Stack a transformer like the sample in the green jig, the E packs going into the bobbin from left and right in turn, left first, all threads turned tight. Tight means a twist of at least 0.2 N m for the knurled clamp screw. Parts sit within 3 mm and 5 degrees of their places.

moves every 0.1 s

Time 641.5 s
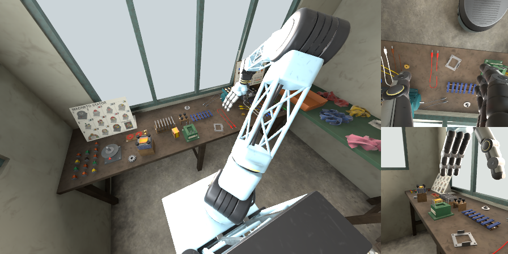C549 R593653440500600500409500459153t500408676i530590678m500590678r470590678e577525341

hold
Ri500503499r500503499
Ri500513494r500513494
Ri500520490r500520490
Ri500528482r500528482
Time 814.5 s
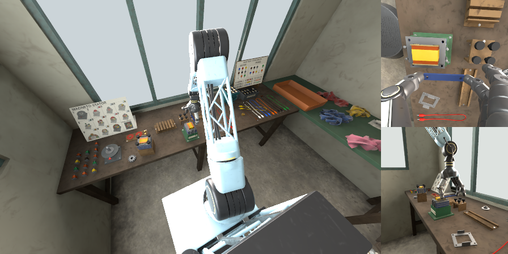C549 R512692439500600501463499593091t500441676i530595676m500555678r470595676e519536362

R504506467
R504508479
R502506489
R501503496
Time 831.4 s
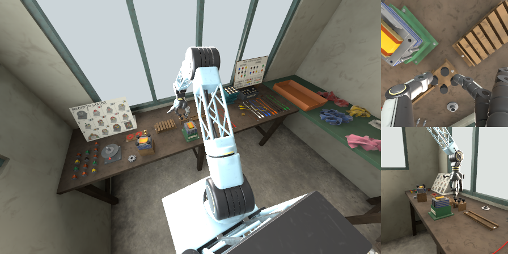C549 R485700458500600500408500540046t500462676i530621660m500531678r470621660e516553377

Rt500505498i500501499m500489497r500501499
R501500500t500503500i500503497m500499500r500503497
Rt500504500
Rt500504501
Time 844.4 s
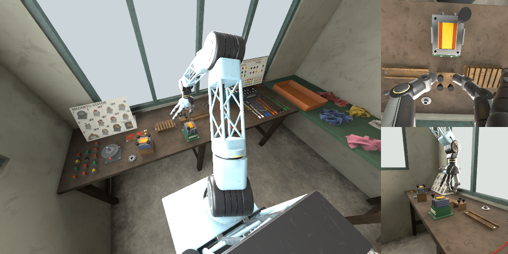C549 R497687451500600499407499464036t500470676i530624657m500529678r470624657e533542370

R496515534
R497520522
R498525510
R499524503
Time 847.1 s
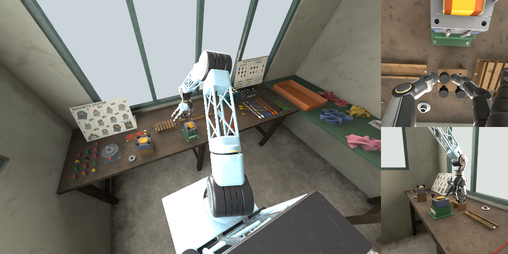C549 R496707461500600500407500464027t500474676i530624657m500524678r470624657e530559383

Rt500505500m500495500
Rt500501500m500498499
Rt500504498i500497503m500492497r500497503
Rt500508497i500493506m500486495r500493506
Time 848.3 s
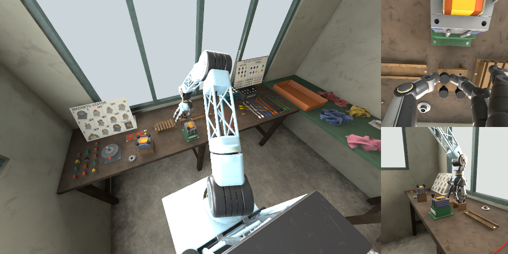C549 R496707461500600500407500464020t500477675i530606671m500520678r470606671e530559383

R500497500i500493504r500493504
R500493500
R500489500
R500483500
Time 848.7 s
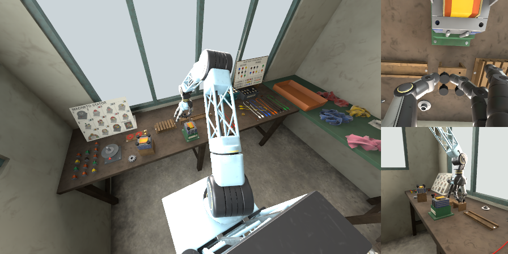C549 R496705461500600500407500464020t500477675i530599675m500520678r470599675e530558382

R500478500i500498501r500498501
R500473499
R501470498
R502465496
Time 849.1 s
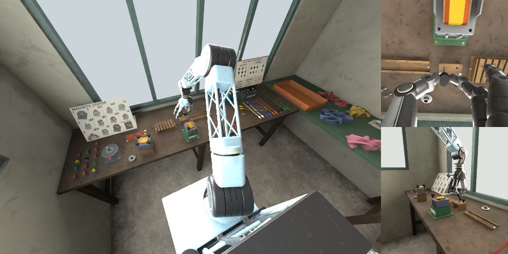C549 R496694461499600501407500464020t500477675i530598675m500520678r470598675e531552378

R503461492
R506460485
R510462478
R515470471
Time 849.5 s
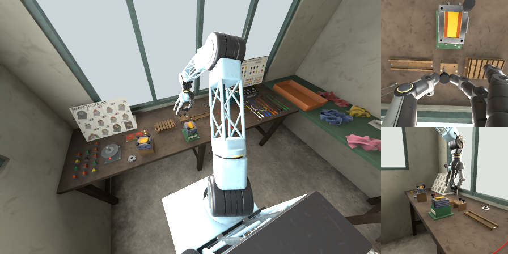C549 R497680457500600501407500464020t500477675i530598676m500520678r470598676e534540368

R519480466499499499500
R519491465
R517499468
R511507477
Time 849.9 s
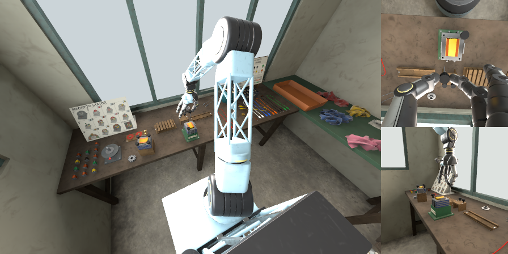C549 R505672441500600501407501463020t500477675i530598676m500520678r470598676e538530357

R507511486
R503511494
R501507498
R500503499
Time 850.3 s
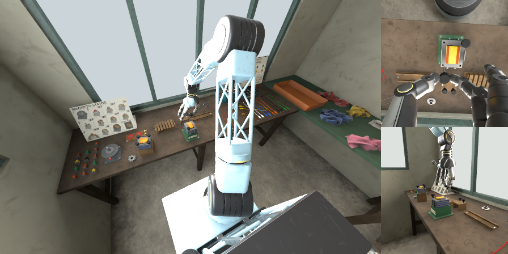C549 R507676437500600500407500463020t500477675i530598676m500520678r470598676e539529357

hold
hold
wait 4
R501501500
R502501500500500501500
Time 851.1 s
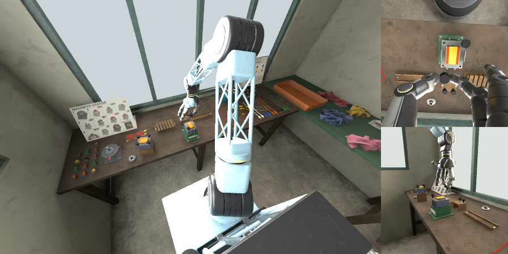C549 R507677437500600500407500463020t500477675i530598676m500520678r470598676e539530357

R503502501
R504502501500500501500
R503503501500500501500
R503503501500500502500
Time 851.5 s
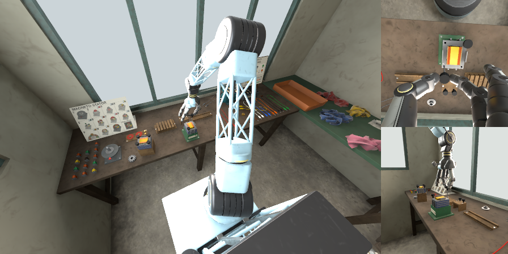C549 R509678438499600500407499463020t500477675i530598676m500520678r470598676e540530358

R502503500
R501504500
R500504500
R500505500
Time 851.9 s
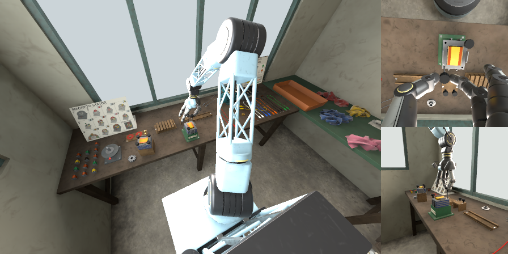C549 R509680438498600500407498463020t500477675i530598676m500520678r470598676e542531359

R500505500
R500506499
R500506500
R500505500
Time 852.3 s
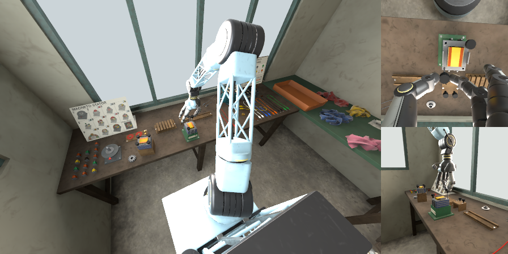C549 R509682438498600500407498463020t500477675i530598676m500520678r470598676e541532360

R500505500
R500505500
R500506500
R500506500
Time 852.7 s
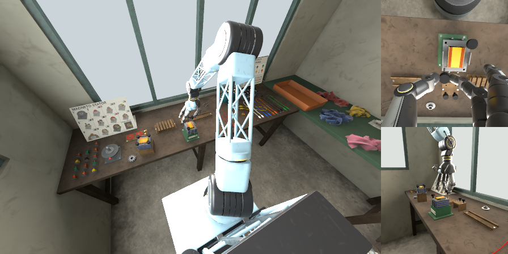C549 R509685438498600500407498463020t500477675i530598676m500520678r470598676e541533362

R501505499
R501505500
R500505500
R500506500
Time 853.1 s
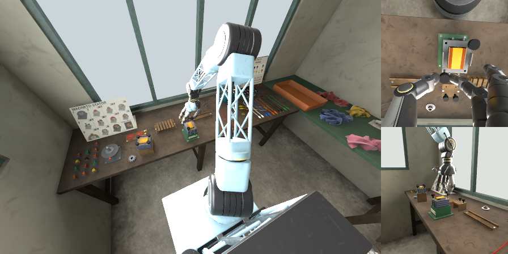C549 R509687438498600500407498463020t500477675i530598676m500520678r470598676e541534363

R500505500
R500505500
R500505500
R500506500
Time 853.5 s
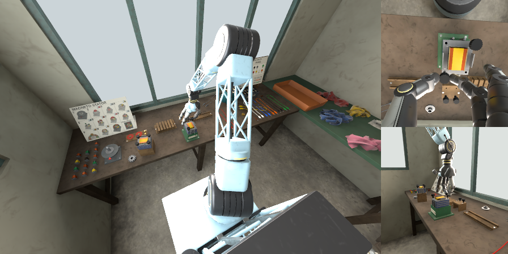C549 R509689438498600500407498463020t500477675i530598676m500520678r470598676e541536364

R500506500
R500505500
R500505499
R500505499
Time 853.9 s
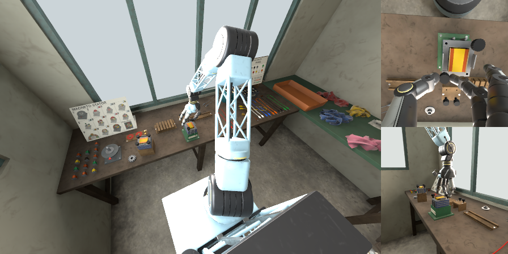C549 R509691438498600500407498463020t500477675i530598676m500520678r470598676e541537365

R500505500
R501504500
R500500500
hold
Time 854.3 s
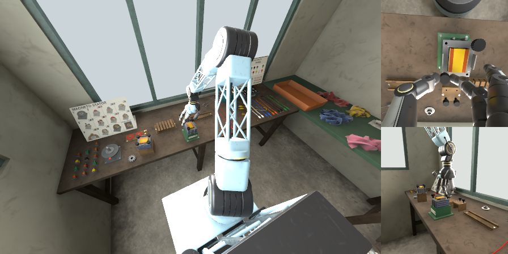C549 R509692438498600500407498463020t500478675i530598676m500521677r470598676e540537366

R500500500
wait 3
Rt500505499m500492498
Rt500501500m500499500
Rt500499500m500501500
hold
Rt500499500m500500499
Rt500498500m500501500
Rt500494500i500502499m500505500r500502499
Rt500493500i500514492m500506500r500514492
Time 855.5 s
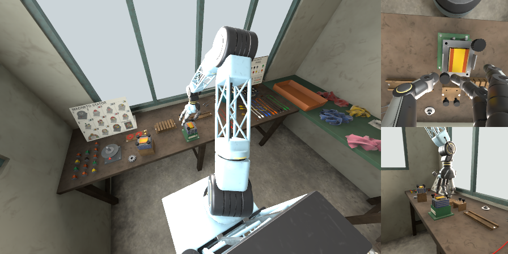C549 R509692438498600500407498463028t500474676i530598675m500525678r470598675e540537365

Ri500517490m500504500r500517490
Rt500497500i500516490r500516490
Ri500512491r500512491
Ri500508493r500509493
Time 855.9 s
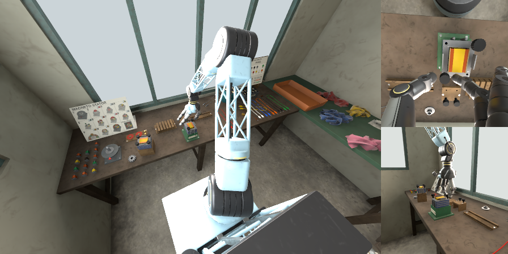C549 R509692438498600500407498463035t500470676i530617664m500528678r470617664e540537365

Rr500507494
Ri500505496r500506495
R500498500
R500496500
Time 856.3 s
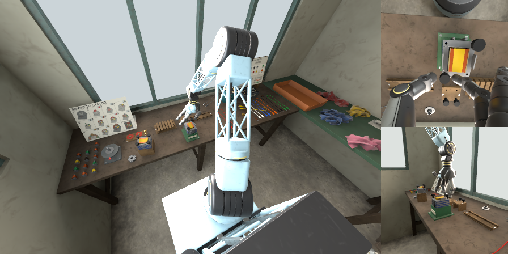C549 R509692438498600500407498463035t500470676i530620661m500528678r470624658e541537365

R499491502500498500500i500505496r500501499
R498484505500496500500i500504496
R494483514500491499500m500501500
R488487524500485499500i500503497
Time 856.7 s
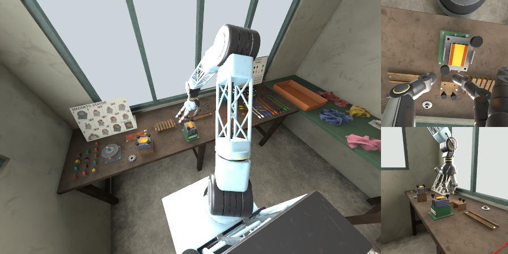C549 R507686442498600500411498454035t500470676i530621660m500528678r470623658e541536365

R481495535500478499500i500505496r500502498
R478501542500473499500
R476505546500470499500i500503497
R475508548501469500500
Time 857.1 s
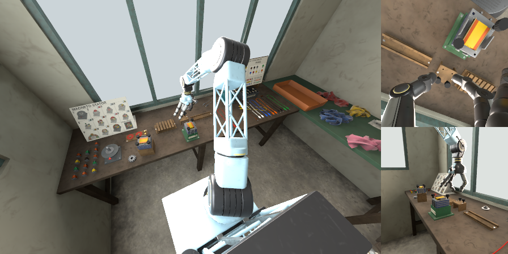C549 R498686459500600499436499423036t500470676i530625657m500529678r470623659e541547374

R478512542501472500500
R483516532501479499500
R488521520501487500500
R494526509501494500500
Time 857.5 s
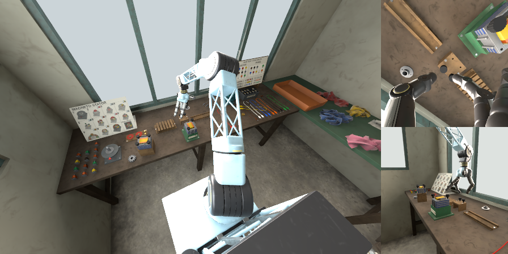C549 R492693472500600499460499409036t500470676i530625657m500529678r470623659e539562385

R499524503502498500500
R500517500
R500509499
hold
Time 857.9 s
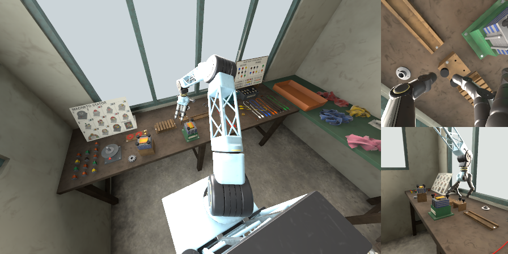C549 R492700472500600500460500408036t500470676i530625657m500529678r470623659e537566387

R500500500
hold
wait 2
R500502500
R500504500
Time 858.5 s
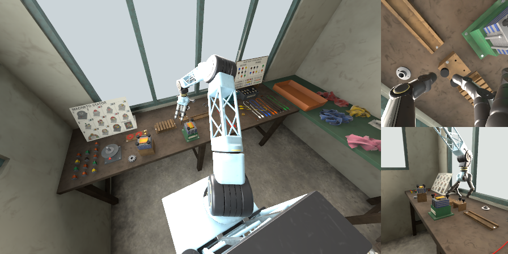C549 R492700472500600500460500408036t500470676i530625657m500529678r470623659e537566387

R500507500
R499510499
R499512499
R500511499
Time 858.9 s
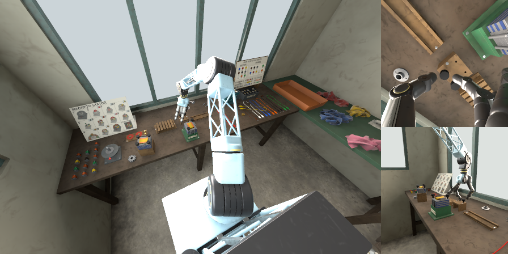C549 R491704472500600500460500408036t500470676i530625657m500529678r470623659e537568388

R501508499
R500505499
R500503500
hold
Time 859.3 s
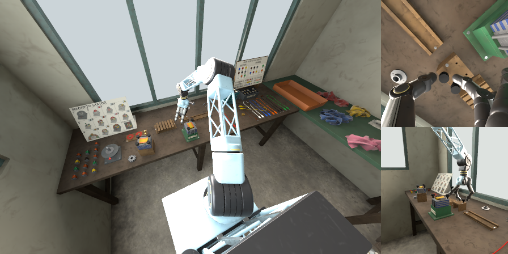C549 R492707472500600500460500408036t500470676i530625657m500529678r470623659e537570389

hold
Rt500501500m500499500r500502498
Rt500505500m500495500
Rm500492500
Rm500496500
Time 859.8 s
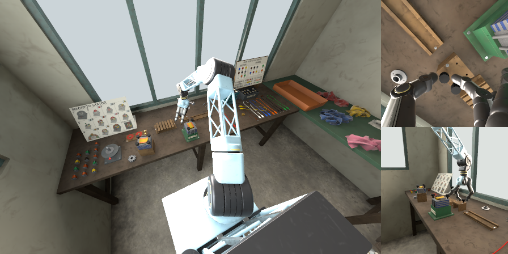C549 R492707472500600500460500408029t500473676i530625657m500525678r470622659e537570389

Rt500504500m500495500
Rt500504500m500496500
Rt500504500m500496500
Rt500502500i500499501m500497499r500502498
Rt500505498i500495505m500491497r500499500
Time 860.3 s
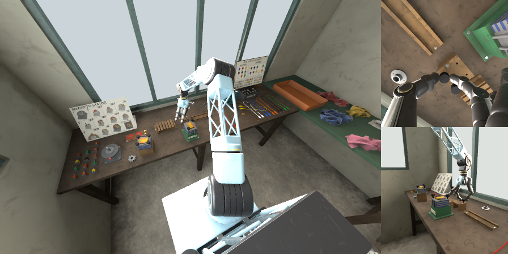C549 R492707472500600500460500408022t500476676i530625657m500521678r470622659e537570389

Rt500509496i500493506m500485494r500495504
Ri500493506m500485494r500493506
Rt500510497i500492506m500484494r500494505
Ri500492506r500495503
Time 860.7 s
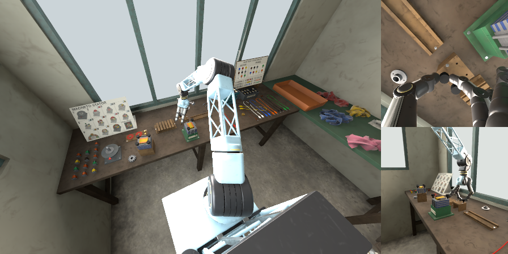C549 R492707472500600500460500408019t500478675i530617663m500520677r470614666e537570389

Ri500492506r500495503
Ri500492505r500497502
Ri500492505
R500498500i500493504
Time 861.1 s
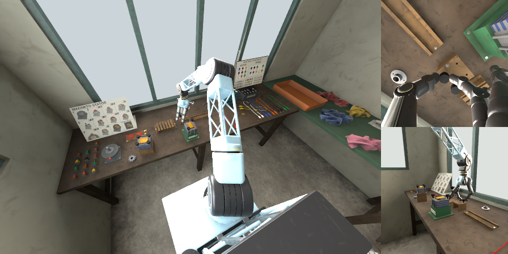C549 R492707472500600500460500408019t500478675i530607670m500520677r470605672e537570389

R500497500i500492504
R500493500
R500489500i500494503
R500482500i500494503
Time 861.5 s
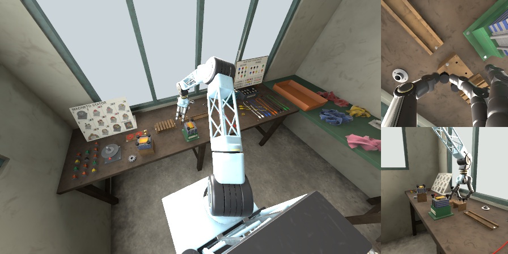C549 R492704472500600500460501408019t500478675i530599674m500520677r470605672e537568388

R500476499
R500471499
R501467497
R503462494
